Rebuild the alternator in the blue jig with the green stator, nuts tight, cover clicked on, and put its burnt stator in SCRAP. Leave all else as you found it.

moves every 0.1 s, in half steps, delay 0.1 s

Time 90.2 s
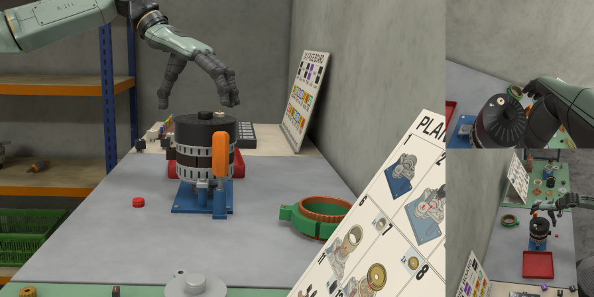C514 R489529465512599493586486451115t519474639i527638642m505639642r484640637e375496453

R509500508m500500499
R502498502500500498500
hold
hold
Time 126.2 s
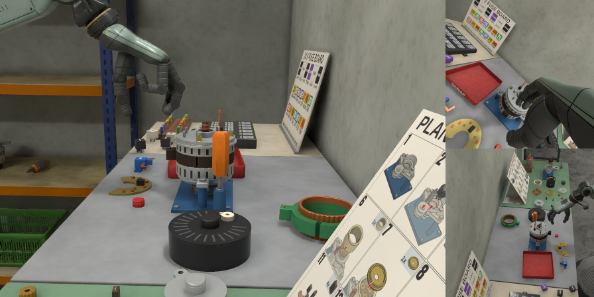C514 R465529463504600500598496520057t519517649i530591650m508593650r487548580e349498446

R578476446500482502500t500500499i500498500m500499500
R582494443499482504500t501508499i500493499m500495499r500500498
R582502443498482502500t500501500i500499500m500499500r500500501
R580506442498484502500t500504500i500498500m500498500r500500501
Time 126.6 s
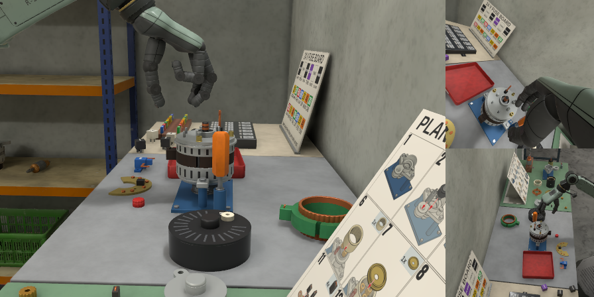C514 R482525451501600501594499535044t520524648i530586650m508587649r487548579e371497445

R578506446500484502500t500499500i500503500m500501500r500500501
R568504452500486500500
R554502462498490500500
R536502474498494500500
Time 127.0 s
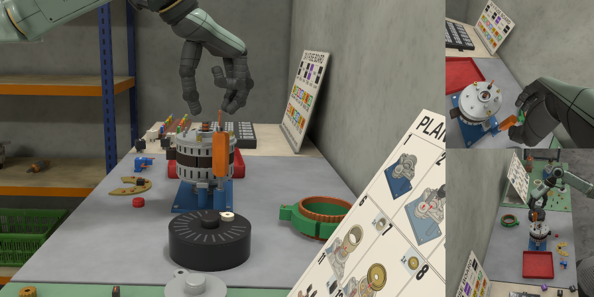C514 R498526440500600500589500545045t520524648i530588650m508588649r487548580e390492439

R521500486500496500500
R509500494
hold
hold
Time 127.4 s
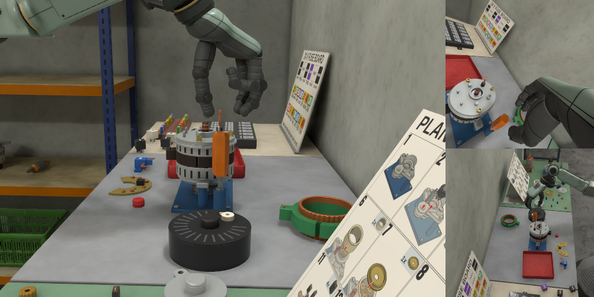C514 R502526436499600500588500548045t520524648i530589650m508588649r487548580e397489437

hold
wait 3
R497510506
R492522511
R489536514
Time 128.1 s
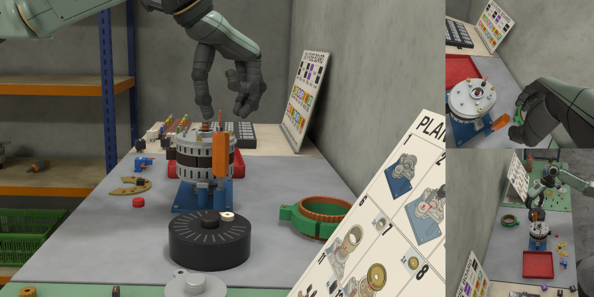C514 R501528437499600500588500548045t520524648i530589650m508588649r487548580e396489437

R491546515
R494552509
R499550504
R500548500
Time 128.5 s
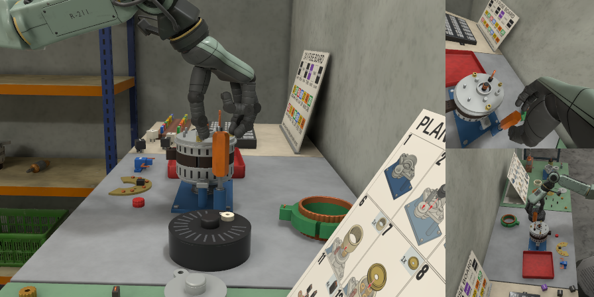C514 R500538440499600500588501548045t520524648i530589650m508588649r487548580e393491438

R500546500
R498536500
R498522500
R500510500
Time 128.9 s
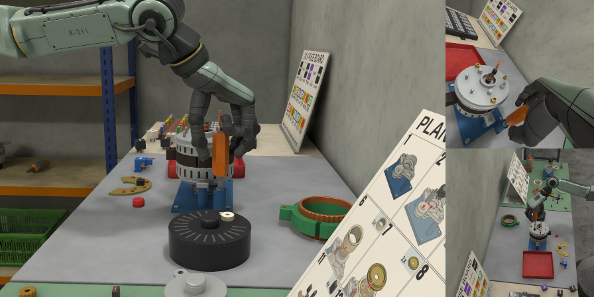C514 R500547440499600500588500548045t520524648i530589650m508588649r487548580e392491439

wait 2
Rt500501500i500499500m500499500
Rt500505500i500496500m500496500
Rt500508500i500493500m500492500
Rt500510500i500490500m500490500
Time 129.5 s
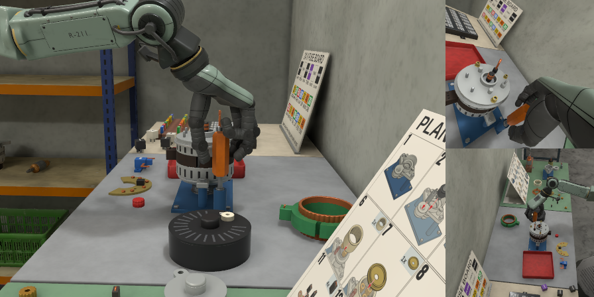C514 R500547440500600500588500548042t520525648i530587650m508586649r487548580e392491439

Rt500510500i500489500m500489500
Rt500508500i500491500m500496500
Rt500498500i500501500m501500500
Rt501507498i499498499m500497499r500500498
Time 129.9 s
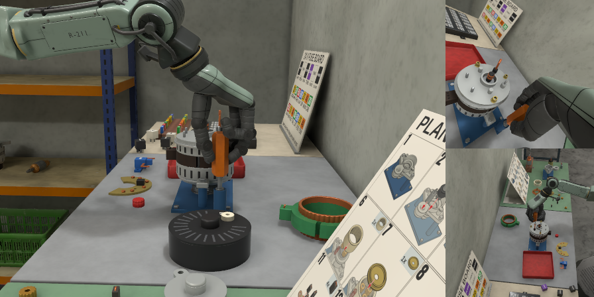C514 R500547440500600500588500548023t520535649i531576650m508576650r487548580e392491439

Rt502517495i499493498m500492497r500500496
Rt502524492i499489496m499489495
Ri499489496m499489495r500500496
Rt502523492i498487496m499487495r500500497
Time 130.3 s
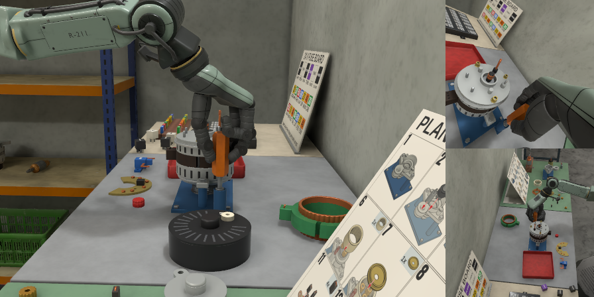C514 R500548440500600500588500548020t520537648i531577650m508576649r487548576e392491439

Rt503522493r500500497
Rm500488496r500501497
Rr500501497
R500498500
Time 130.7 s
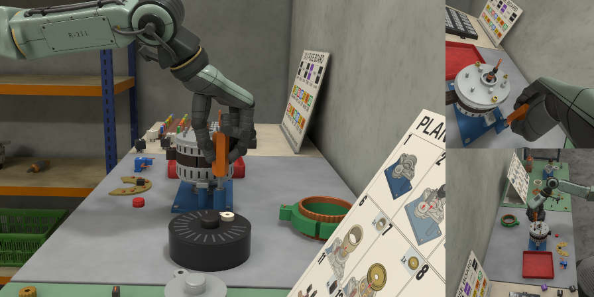C514 R500548440500600500588500548020t520537648i531576650m508575649r487549572e392491439

R500484500r500501497
R498468500
R500454500
R500444500500502500500r500502499
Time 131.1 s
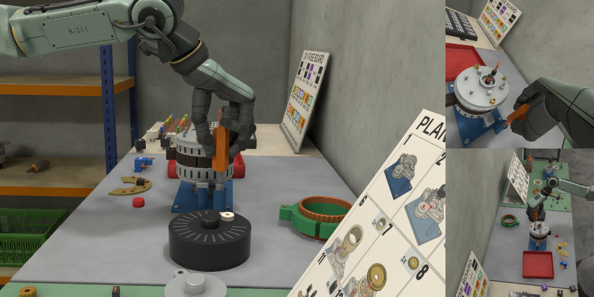C514 R500544440500600500588500548020t520537648i531576650m508575650r487550569e392491439

R497444504500508500500
R495452507500516500500
R492462509500524500500
R492468511500532500500
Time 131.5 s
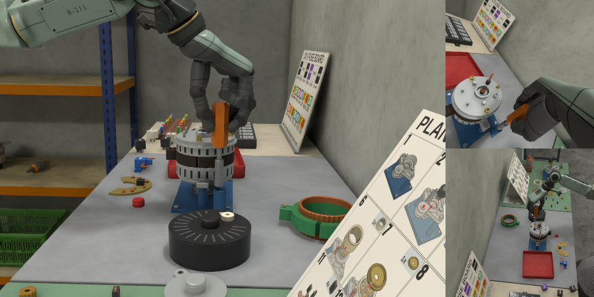C514 R499533440500600500591500542020t520537648i531576650m508575650r487552568e391492439

R491472515500536500500
R491472515500536500500
R491472513500536500500
R491474513500536500500
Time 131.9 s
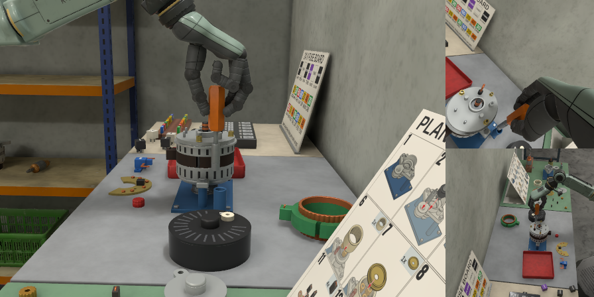C514 R497526443501600500599499517020t520537648i531576650m508575650r487552568e386493443

R491474513500536500500
R491472513500536502500
R490472512500536502500
R491472515500536500500
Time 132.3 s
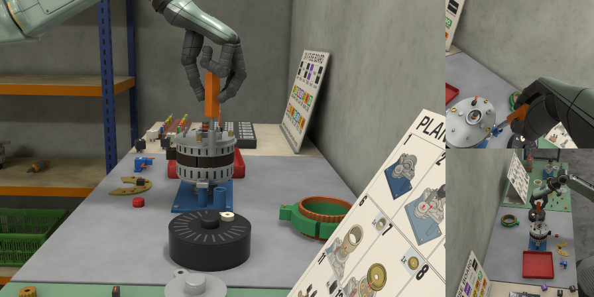C514 R495520446500600500599500489020t520537648i531576650m508575650r487552568e384494446

R491474515500536500500
R489474514500536500500
R489478516500536502500
R488482518500534502500
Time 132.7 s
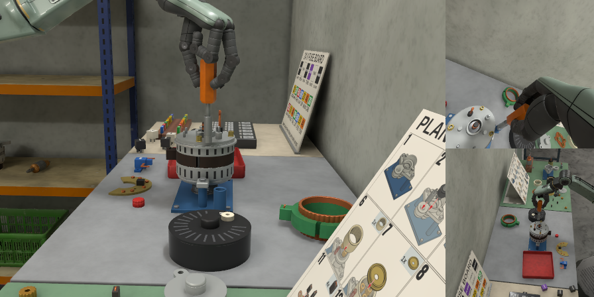C514 R493515449501600500592499462020t520537648i531576650m508575650r487552568e385494449

R486488520500534502500
R484492519500532500500
R489496516500522500500
R494498511500514502500
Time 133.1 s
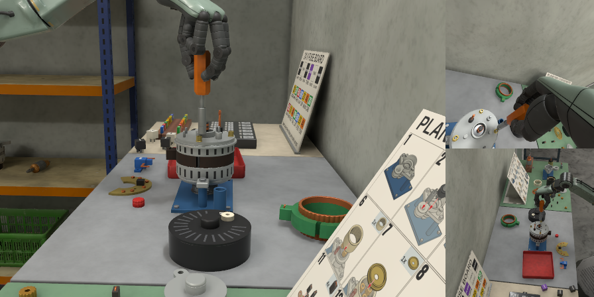C514 R490512453501600500579500439020t520537648i531576650m508575650r487552568e387493453

hold
hold
hold
hold
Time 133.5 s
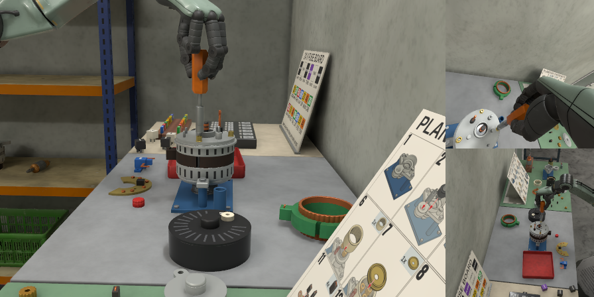C514 R489511454500600500575500434020t520537648i531576650m508575650r487552568e388493454

hold
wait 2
R498502500
R498506498
R498508498
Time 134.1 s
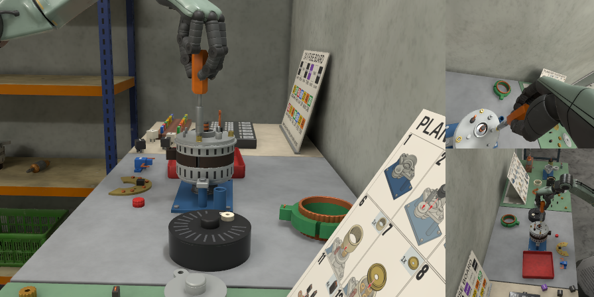C514 R489512454500600500575500434020t520537648i531576650m508575650r487552568e388493454

R498506498
R500504498
hold
hold
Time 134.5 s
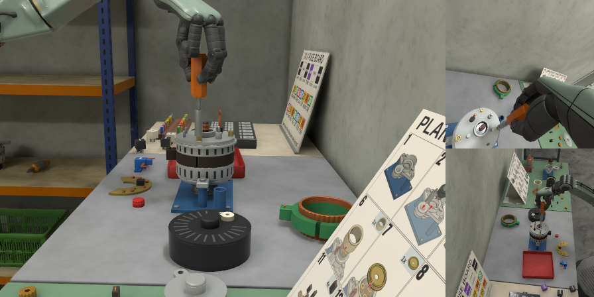C514 R489513453500600500575500434020t520537648i531576650m508575650r487552568e387493454

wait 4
R500500500t504527490i498485495m499486493
R500502500t504528490m499485493
R500504500
R500504500
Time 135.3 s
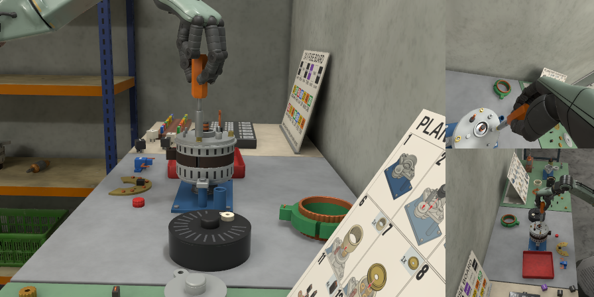C514 R489514453500600500575500434019t520537648i531576650m507574649r487552568e387493454

R500506500i497484495
R500508500500498500500
R500508500500486500500
R500508500500470500500
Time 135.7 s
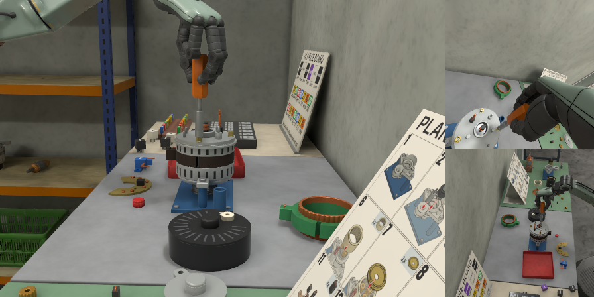C514 R489514453500600500577500436019t520537648i530576650m507574649r487552568e387493453

R500508500500452500500
R498508500500444500500
R498508498500464500500
hold
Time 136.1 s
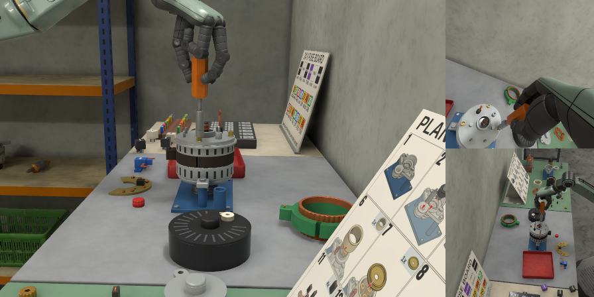C514 R489514453501600500593500464019t520537648i530576650m507574649r487552568e383494450

hold
R500508502500472502500
R498508500498446502500
R498508498500440500500
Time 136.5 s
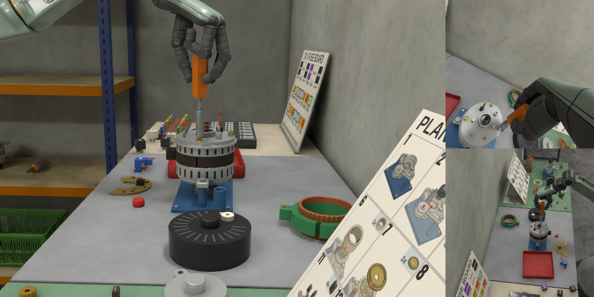C514 R490514454500600500598500480019t520537648i530576650m507574649r487552568e382495449

R498508498500440500500
R500508498500438500500
R500508500500440500500
R500510502500448500500
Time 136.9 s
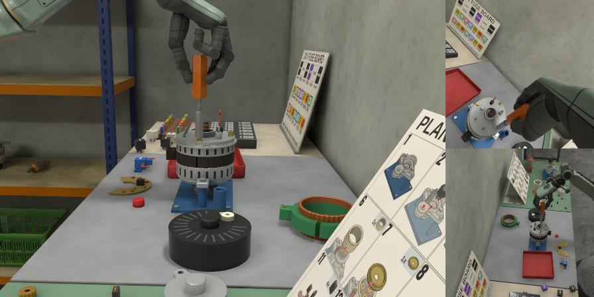C514 R489514453501600500597499525019t520537648i530576650m507574649r487552568e383494446

R500512502500454502500
R500508500500444502500
R500500500502430500500t502528490m500487494
R500498498502424500500
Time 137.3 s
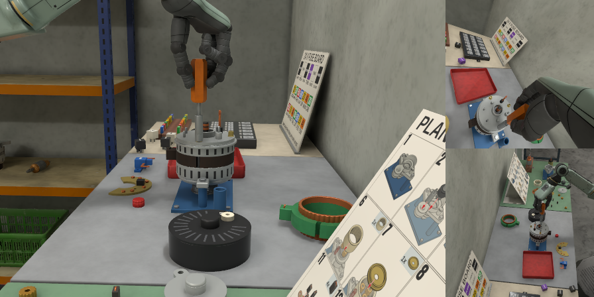C514 R489516454500600499578500563019t521537648i530576650m507574649r487552568e389493442

R500498498500422500500
R500498500500422500500
R500498500500428502500
R500498500500454502500
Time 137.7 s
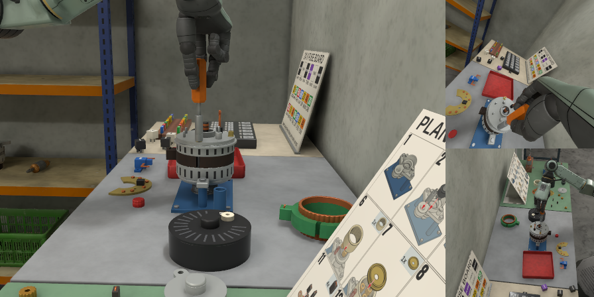C514 R489516454501600500530500595019t520537648i530576650m508574649r487552568e403486438

hold
hold
hold
hold
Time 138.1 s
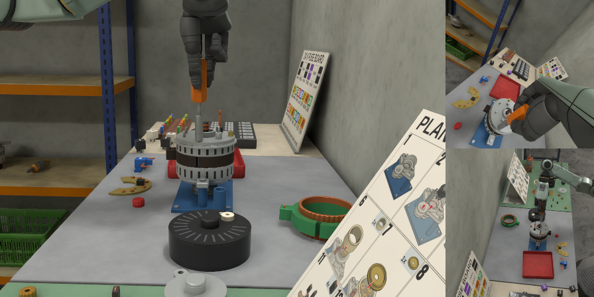C514 R489516454500600500517500599019t520537648i530576650m508574649r487552568e408483437

R500498500500500500500t501522493i498488496m500490496
Rt500508498i499496499m500497499
Rt500499500i500501500m500501500
hold
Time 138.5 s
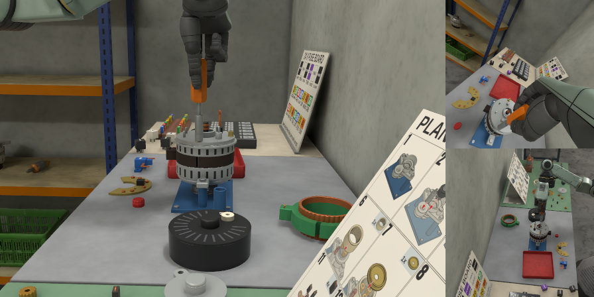C514 R489516454500600500517500599021t520536648i530576650m508575650r487552568e408483437

Ri500501500
Rt500500499m500500499
Rt500498500i500503500m500503500
Rt500495500i500506500m500507500r500498503
Rm500507500r500497507
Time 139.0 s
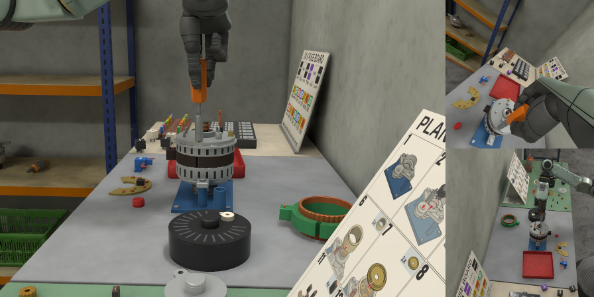C514 R489515454500600500517500599027t520533648i530580650m508578649r487552568e408483437

R500500500i500502500m500504500r500497508
R500500500500506500500r500499507
R500502500500534500500r500500505
R500502500500564500500r500500503
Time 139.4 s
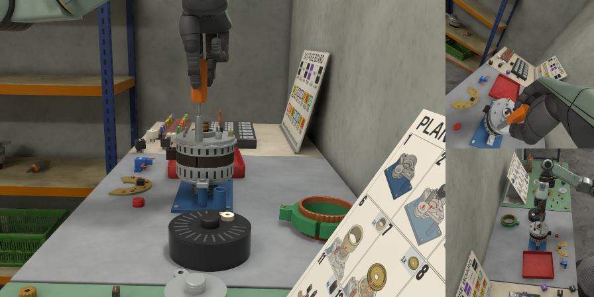C514 R489515454500600500522500597035t520529648i530583650m508583649r487549577e408483437

R498500500500578500500
R498498500500582498500
R498500502500582498500
R500502502500580500500
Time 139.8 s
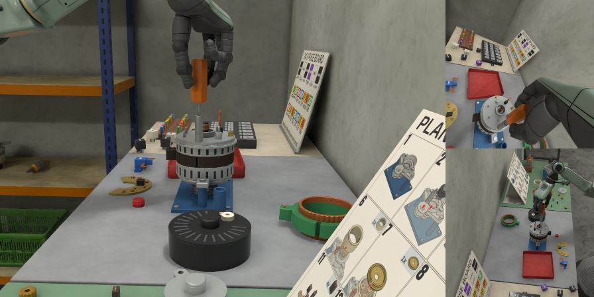C514 R489515454500600500573500569035t520529648i530583650m508583649r487549579e395490440

R500500500500576500500
R500500500498574500500
R500500502498572500500
R500500502498570498500
